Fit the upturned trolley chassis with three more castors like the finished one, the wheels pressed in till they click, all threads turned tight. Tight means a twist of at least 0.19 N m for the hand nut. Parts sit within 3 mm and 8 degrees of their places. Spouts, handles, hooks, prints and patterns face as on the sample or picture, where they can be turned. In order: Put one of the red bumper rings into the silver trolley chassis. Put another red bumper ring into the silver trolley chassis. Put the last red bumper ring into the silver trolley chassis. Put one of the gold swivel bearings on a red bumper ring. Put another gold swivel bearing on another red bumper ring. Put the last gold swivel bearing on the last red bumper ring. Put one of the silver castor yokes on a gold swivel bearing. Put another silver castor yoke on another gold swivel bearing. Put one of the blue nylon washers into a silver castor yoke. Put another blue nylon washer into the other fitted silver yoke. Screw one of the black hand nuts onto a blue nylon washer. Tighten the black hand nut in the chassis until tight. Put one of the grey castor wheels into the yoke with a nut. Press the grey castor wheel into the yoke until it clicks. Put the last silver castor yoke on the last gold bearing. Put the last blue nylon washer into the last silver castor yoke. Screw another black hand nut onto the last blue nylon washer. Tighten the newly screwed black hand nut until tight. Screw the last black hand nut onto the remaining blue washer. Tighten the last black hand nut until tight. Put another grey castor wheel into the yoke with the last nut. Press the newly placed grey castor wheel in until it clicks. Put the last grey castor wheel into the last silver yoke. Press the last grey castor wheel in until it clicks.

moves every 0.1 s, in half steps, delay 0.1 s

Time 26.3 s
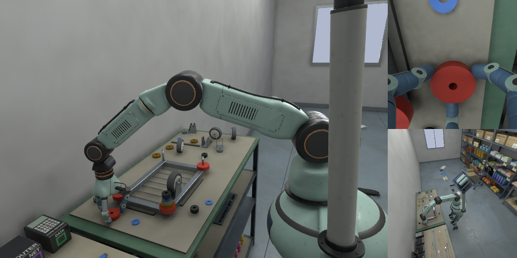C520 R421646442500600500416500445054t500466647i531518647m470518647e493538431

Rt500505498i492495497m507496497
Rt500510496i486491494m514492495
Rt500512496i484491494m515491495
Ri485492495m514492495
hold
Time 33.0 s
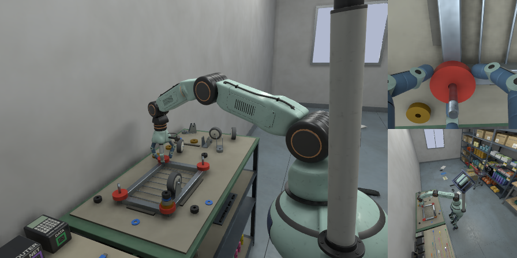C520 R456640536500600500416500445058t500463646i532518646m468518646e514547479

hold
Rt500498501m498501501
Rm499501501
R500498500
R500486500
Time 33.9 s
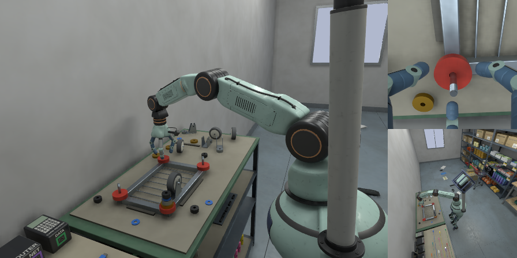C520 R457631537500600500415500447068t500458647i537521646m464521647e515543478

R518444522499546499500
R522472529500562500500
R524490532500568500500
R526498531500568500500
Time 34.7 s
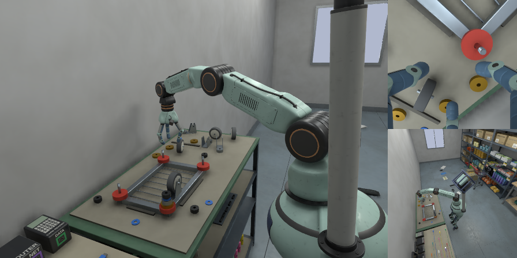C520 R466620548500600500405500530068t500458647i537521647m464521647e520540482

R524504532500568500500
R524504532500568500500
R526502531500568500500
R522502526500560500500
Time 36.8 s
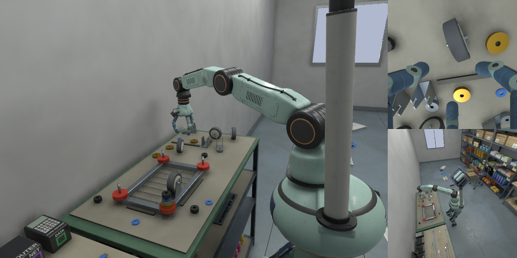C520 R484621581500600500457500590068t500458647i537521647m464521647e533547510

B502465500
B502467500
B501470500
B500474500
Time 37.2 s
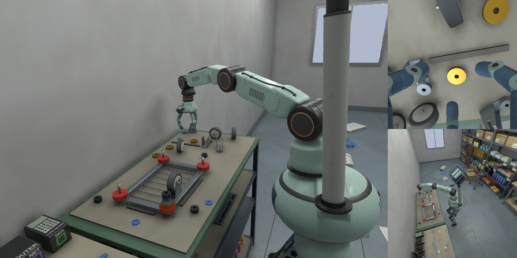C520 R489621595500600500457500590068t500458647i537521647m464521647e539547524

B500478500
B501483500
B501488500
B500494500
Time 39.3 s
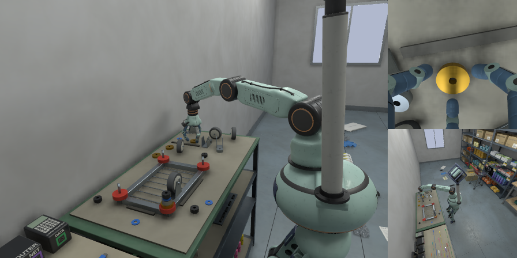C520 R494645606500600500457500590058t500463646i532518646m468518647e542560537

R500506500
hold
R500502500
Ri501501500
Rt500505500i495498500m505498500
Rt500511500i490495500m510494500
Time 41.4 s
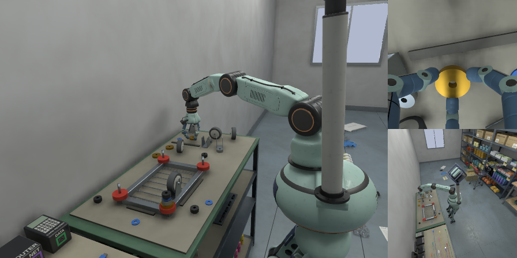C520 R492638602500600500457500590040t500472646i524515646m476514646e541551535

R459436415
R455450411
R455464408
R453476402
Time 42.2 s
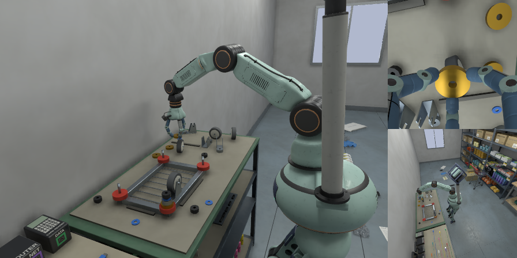C520 R472621563500600500457500590040t500472646i524515646m476514646e533524512

R453488399
R453488399
R453490402
R453490402
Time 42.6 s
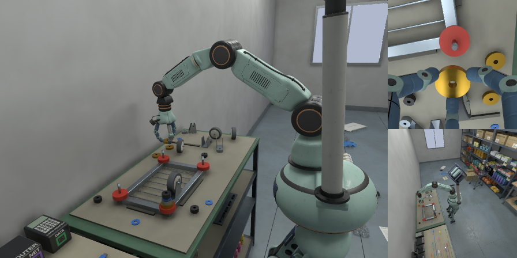C520 R461619541500600500457500590040t500472646i524515646m476514646e529520501

R451488401
R451488401
R451490401
R451488401
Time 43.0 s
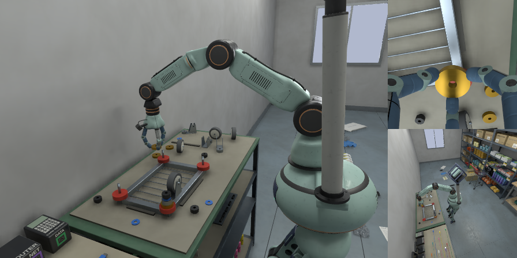C520 R451616519500600500457500590040t500472646i524515646m476514646e525519491

R453488399
R451490401
R451490401
R451488401
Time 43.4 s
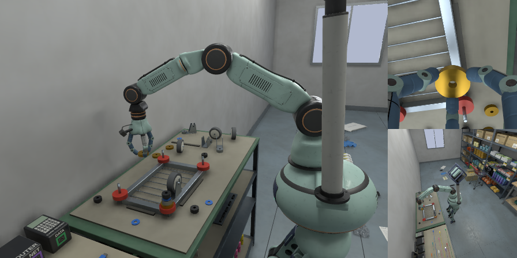C520 R440614498500600500457500590040t500472646i524515646m476514646e519522480

R451490401
R453490402
R454490403
R462492421
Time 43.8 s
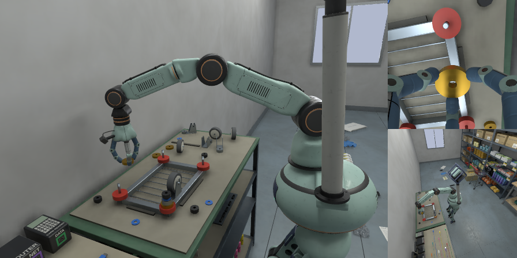C520 R429612476500600500457500590040t500472646i524515646m476514646e513530470

R472494444
R485496473
R496498493
Ri488494495
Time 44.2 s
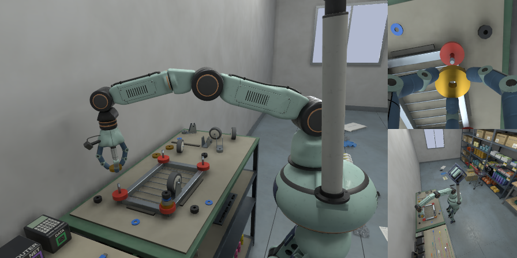C520 R423611463500600500457500590040t500472646i524514646m476514646e509540463

hold
R500502500
R500518500
R503536500
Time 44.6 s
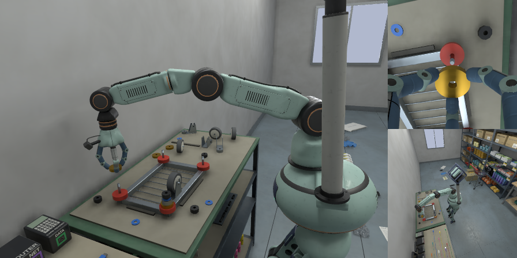C520 R423611463500600500457500590040t500472646i524515646m476514646e509540463

R504550502
R503554500499500501500
R503544500
R501530501
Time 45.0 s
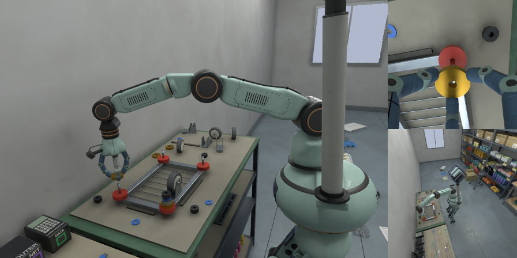C520 R423620463500600499457501590040t500472646i524515646m476514646e509542464

R500518500
R500514500
R500510500
R500508500
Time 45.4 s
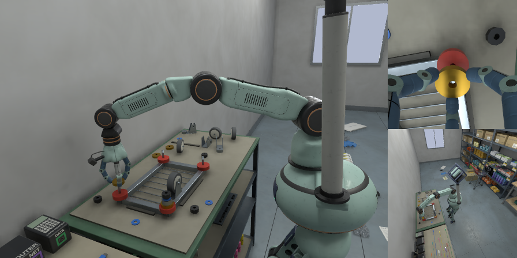C520 R423626463499600499457501590040t500472646i524515646m476514646e508543464

hold
hold
hold
R500512500
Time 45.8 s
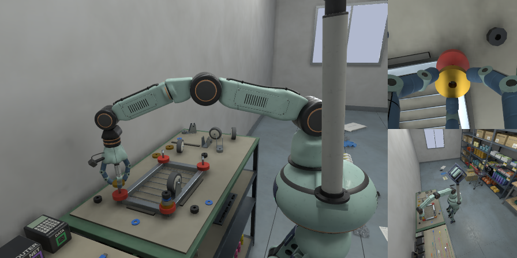C520 R423627463499600499457501590040t500472646i524515646m476514646e508544464

R500526500
R500538500
R500540500
R500530500
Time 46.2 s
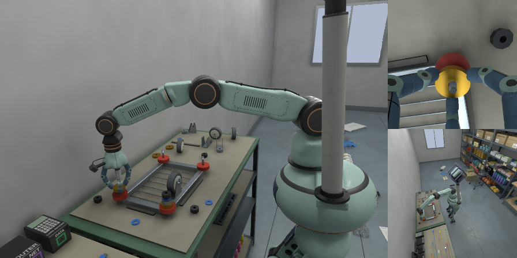C520 R423633463499600499457501590040t500473646i524515646m476514646e507546464

R500516500
hold
R503502500
hold
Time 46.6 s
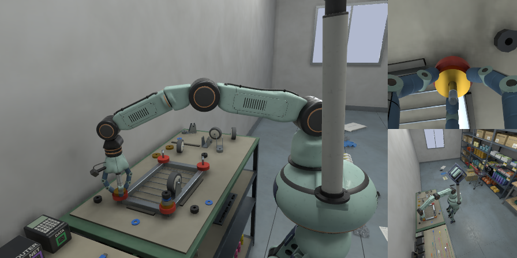C520 R423636463499600499457501590040t500473646i524515646m476514646e507549464

hold
R500502500t500506498i491495497m508496498
Rt500502499i497498499m503499499
R500500500t500499500i501501500m499501500
Rt500497500i503502500m497502500
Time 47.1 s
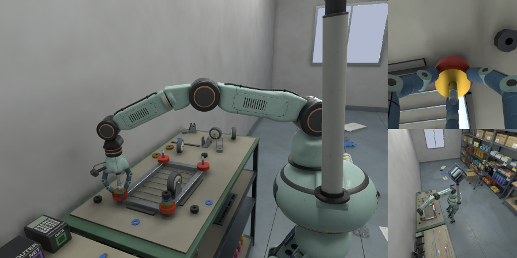C520 R423636463499600499457500590040t500472646i524515646m476514646e507549464

Rt500495500i504503500m496502500
Rt500492500i507504500m493504500
Ri507503500
Ri504501500
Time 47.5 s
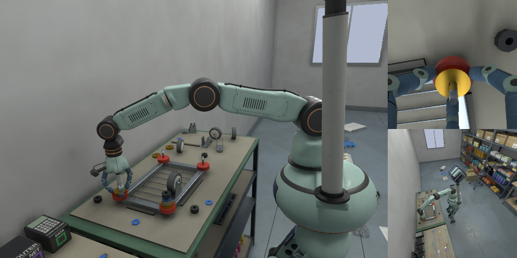C520 R423636463499600499457501590051t500467646i529518646m472517646e507548464

hold
Rm499500501
R500494500
R500476500
R500456503
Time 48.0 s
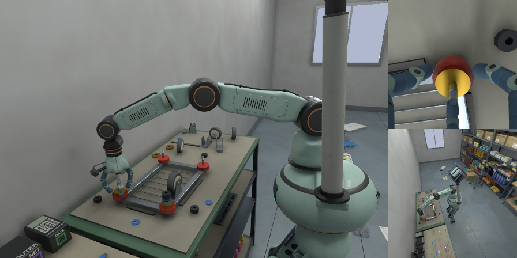C520 R423636463499600499457501590059t500463646i533519646m467519647e507548464

R501434513500496500500
R502428528500494500500
R502454558500490500500
R502494585501484499500
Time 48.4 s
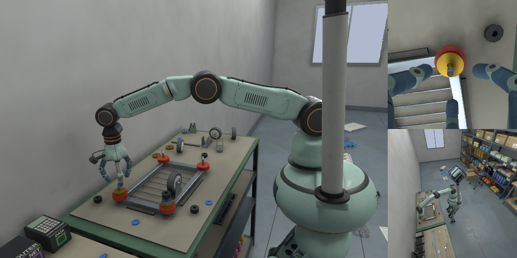C520 R423623466499600499455500589059t500463646i533519646m467519647e509542465

R502516599501482499500
R502522599500482500500
R502522599500482500500
R502520599500482500500
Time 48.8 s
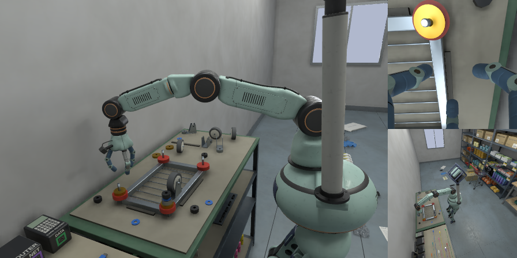C520 R424624486500600499444500583059t500463646i533519646m467519647e509544475

R502520599501482499500
R503522598503482500500
R502522596503482506500
R503520595503482509500
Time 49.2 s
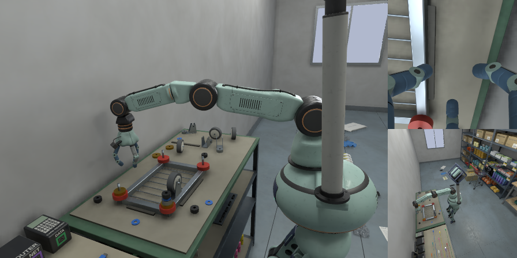C520 R425629508500600500433500574059t500463646i533519646m467519647e508555486

R504516578504486507500
R502512555505490506500
R499506528
R498502507501498501500
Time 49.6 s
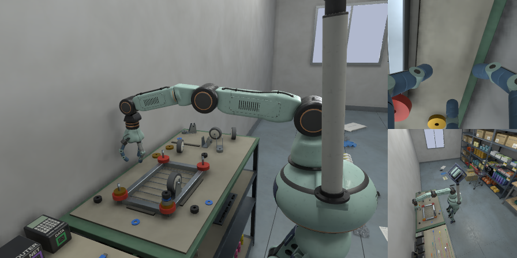C520 R426632525495600502425495566059t500463646i533519646m467519647e510559494

hold
hold
R500500500
B500497500
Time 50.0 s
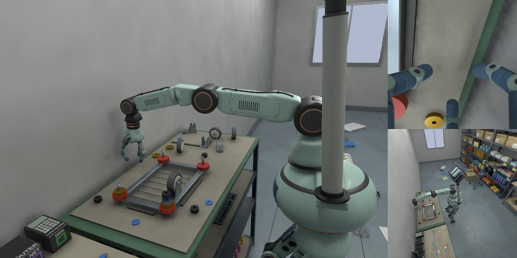C520 R426632526494600502425494566059t500463646i533519646m467519647e510559494

B499491500
B499484500
B499479500
B498474500
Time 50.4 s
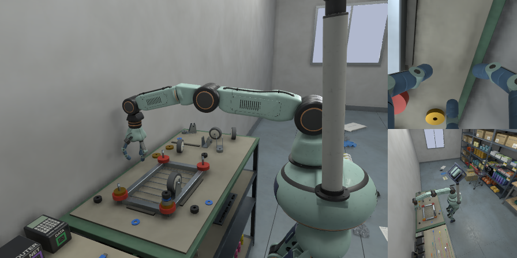C520 R428632530494600503425494566059t500463646i533519646m467519647e512559497

B498469500
B498467500
B498465501
B498465501
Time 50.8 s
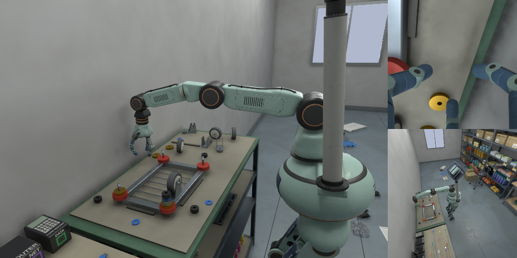C520 R434632542494600502425494566059t500463646i533519646m467519647e518559509

B498466500
B498469500
B498471500
B498475500
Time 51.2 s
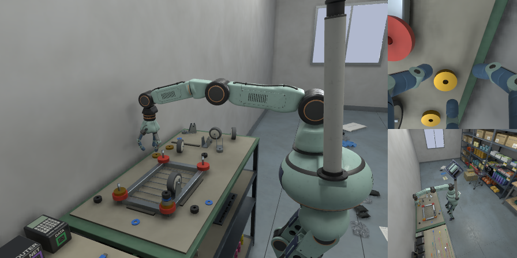C520 R440632555494600502425494566059t500463646i533519646m467519647e524559522

B498481500
B499487500
B500494500
hold
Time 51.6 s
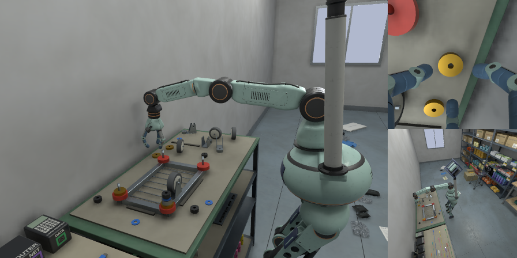C520 R444632561494600502425494566059t500463646i533519646m467519647e528559530

hold
hold
hold
hold
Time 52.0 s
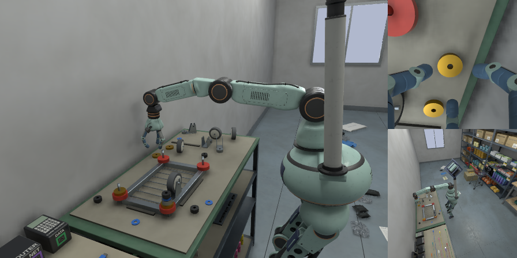C520 R443632561494600502425494566059t500463646i533519646m467519647e528559530

hold
R500502500
R500516500
R501534501
R500546503
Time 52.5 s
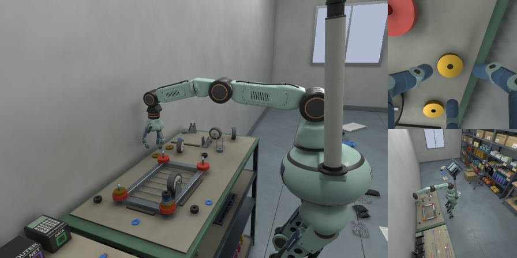C520 R444634561494600502425494566059t500463646i533519646m467519647e528560530

R500550503500502503500
R500542500
R500526500500500500500
R500516500
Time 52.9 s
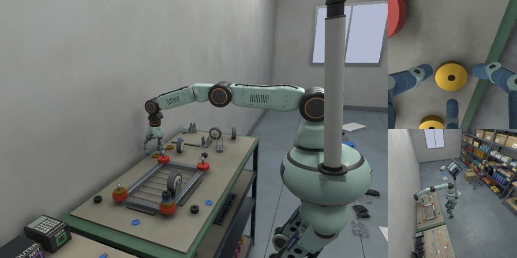C520 R444643562493600502425493566059t500463646i533519646m467519647e528564530

R500512500
R500504500
hold
Rt500499501
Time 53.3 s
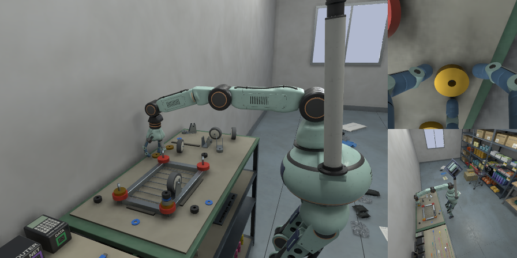C520 R444646562494600502425494566059t500463646i533519646m467519647e528567530

hold
Rt500504501i496498501m505497500
hold
Rt500505500i496498500m505497500
Rt500502499i499499499m502499499
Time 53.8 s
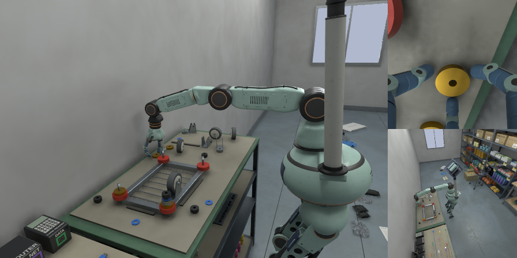C520 R444646561494600502425494566053t500465647i530517647m471517647e528567530

Rt500506498i494497498m506497498
Rt500509497i490494497m510495496
Rt500510498i489494497m511494497
hold
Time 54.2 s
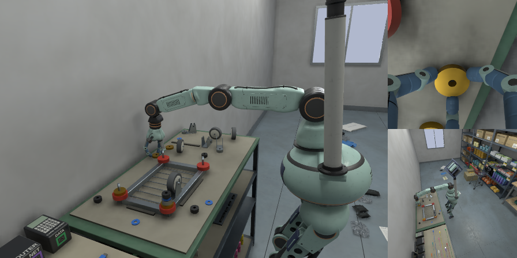C520 R444646562494600502425494566041t500471645i525514645m476514645e528567530

R501500499i492495497m509495497
R509502497499500496500t500506498m508495497
R516502494497500491500t500504499i494497498m506496498
R520502492497500491500t500502499i496498499m503497499
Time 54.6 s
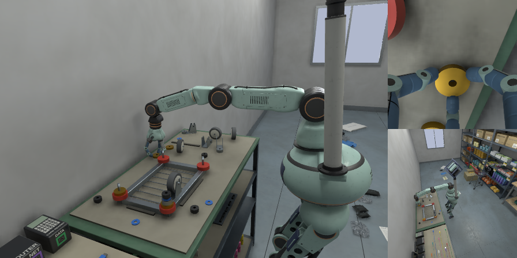C520 R445646561495600502425495566040t500472646i525514645m477514646e528567530

R520504492497500491500t500501500i497498500
R514504495i498498500m502498500
Ri496497499m503497499
Ri496497499m503498499
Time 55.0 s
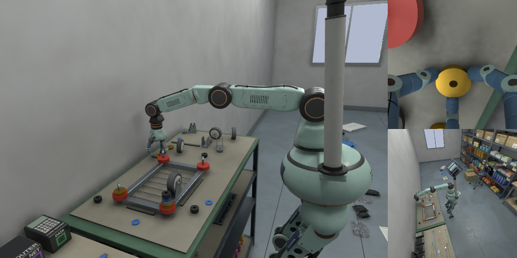C520 R448646560500600500425500566042t500471646i526515646m476514646e528565530

Rt500500499i497499499m502500499
Rt500501499i496498499m503500499
Rt500505498i492496497m507497497
Rt500508498i489494496m510495496
Ri489494496m510495496
hold
Ri489494496
hold
R500496500
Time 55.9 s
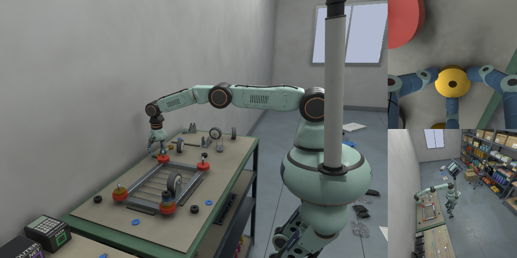C520 R448646560500600500425500566040t500472646i525514645m477513645e528565530

R501478499
R503456492
R509432475
R516418458
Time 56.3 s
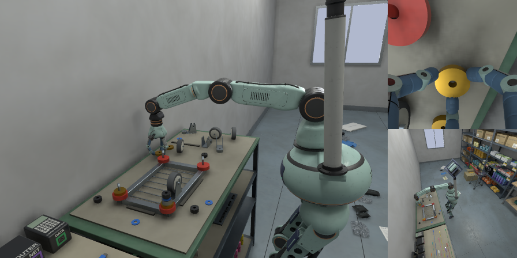C520 R449640559500600500425500566040t500472646i525514645m477513645e528560530

R520414446
R523416440
R524420437
R523426440m510496497
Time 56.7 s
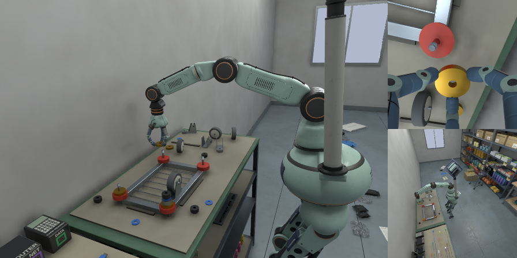C520 R453622547499600501425499566040t500472646i525514645m477513645e532537524

R519438450
R514456465
R508478482
hold
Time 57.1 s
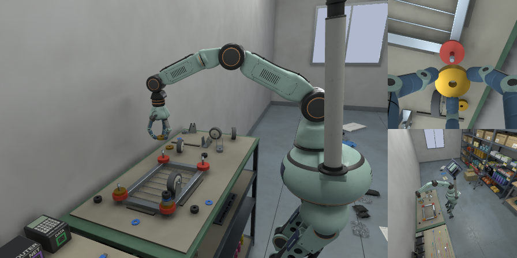C520 R457611537500600501425499566040t500472646i525514645m477514645e537523518

R500500500499500499500
hold
hold
R500516500
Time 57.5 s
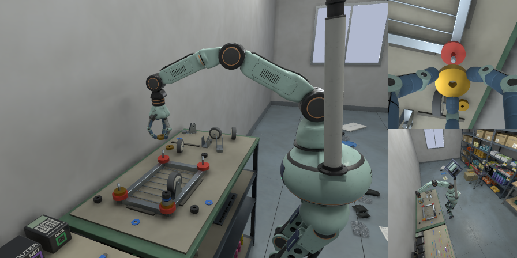C520 R457611537500600500425500566040t500472646i525514645m477514645e537523518

R499536499
R499552499
R497554497
R499544499
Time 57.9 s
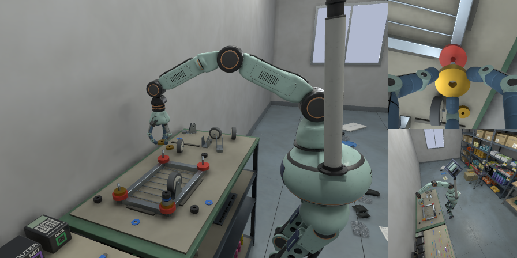C520 R457619536501600500425500566040t500472646i525514645m477514646e536526518

R500530500
R501520501
R500514500
R500510500
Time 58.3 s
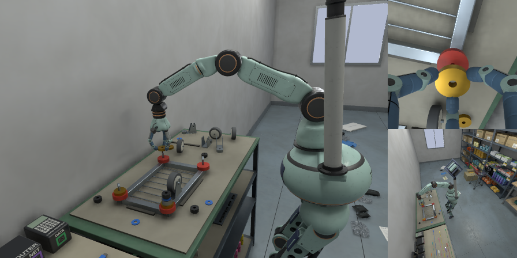C520 R456625536500600500425500566040t500472646i525514645m477514646e534529518

R501508499
hold
R500500500
Ri489495496m511497496
hold
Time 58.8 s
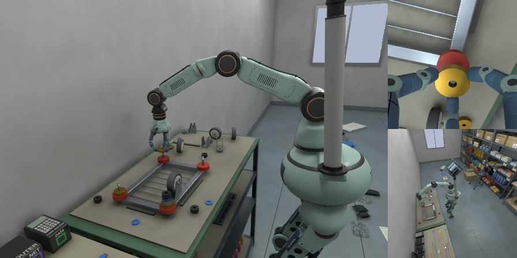C520 R456627536500600500425500566040t500472646i525514645m477514645e534530518

R500500500
R500512500
R500526500
R500536500
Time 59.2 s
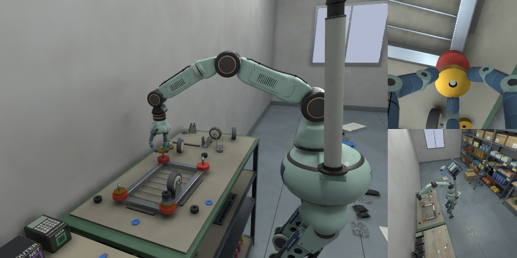C520 R456629536500600500425500566040t500472646i525515646m477514645e533530518

R500540500
R500528500
R500516500
hold
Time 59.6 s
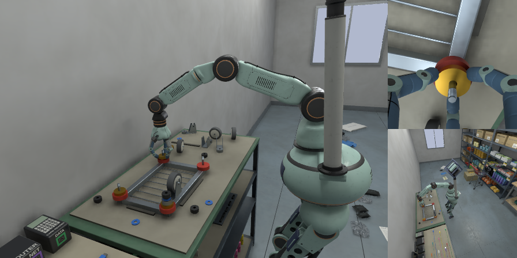C520 R456636536500600500425500566040t500472646i525515646m477514645e532534519

hold
R501500499
hold
R500500500t500505498i491496497m508497497
